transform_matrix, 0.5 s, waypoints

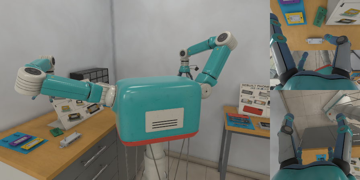R 319 -344 262, 0 0 -100, 0 100 0, 126, tips 0 -73 123, 72 0 123, 0 72 123, -72 0 123. L 219 555 247, 0 0 -100, 100 9 0, 66, tips 0 40 123, 96 0 108, 0 -39 123, -96 0 108. Base. Camera -789 299 536, 94 -22 -26, -23 -97 -2
right matrix: -1.000 0.001 0.000 0.319 0.001 1.000 0.000 -0.344 0.000 0.000 -1.000 0.262; gripper: 0.126; thumb: 0.000 -0.073 0.123; index: 0.072 0.000 0.123; middle: 0.000 0.072 0.123; ring: -0.072 0.000 0.123
left matrix: -0.087 0.996 -0.005 0.219 0.996 0.087 -0.001 0.555 -0.001 -0.005 -1.000 0.247; gripper: 0.066; thumb: 0.000 0.040 0.123; index: 0.096 0.000 0.108; middle: 0.000 -0.039 0.123; ring: -0.096 0.000 0.108
base: 0.000 0.000 0.000

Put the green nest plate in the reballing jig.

right matrix: -1.000 0.001 0.000 0.320 0.001 1.000 0.000 -0.344 0.000 0.000 -1.000 0.262
left matrix: -0.712 0.702 -0.006 0.204 0.702 0.712 0.003 0.598 0.006 -0.002 -1.000 0.194; middle: 0.000 -0.040 0.123
